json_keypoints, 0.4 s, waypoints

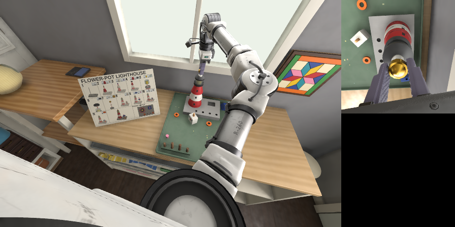R 894 67 294, 1 -1 -100, 96 26 0, 27. Base. Camera 242 24 697, 60 20 -78, 32 -95 0
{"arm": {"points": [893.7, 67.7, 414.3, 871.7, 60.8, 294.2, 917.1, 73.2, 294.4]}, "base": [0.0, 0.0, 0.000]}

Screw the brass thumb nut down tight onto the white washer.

{"arm": {"points": [893.6, 67.9, 404.8, 884.6, 64.4, 284.7, 904.1, 69.8, 284.8]}}
